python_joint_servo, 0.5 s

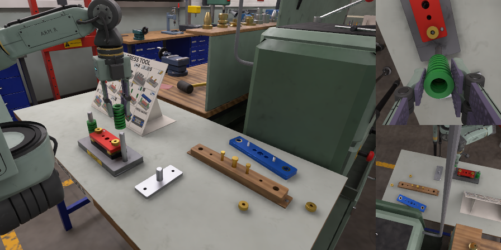R joints -94 111 54 121 -128 -106 66, 512 133 207, 0 1 -100, 96 -27 0, 30. Torso joints 611. Base. Camera 198 -429 485, 65 60 -47, 68 -73 2
arm.servo_j([-1.634, 1.944, 0.943, 2.113, -2.231, -1.858, 1.145])
arm.gripper.move(0.030)
torso.move(0.611)
base.move(0.000, 0.000, 0.000)

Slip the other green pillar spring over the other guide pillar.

arm.servo_j([-1.634, 1.923, 0.957, 2.144, -2.219, -1.840, 1.129])
arm.gripper.move(0.000)
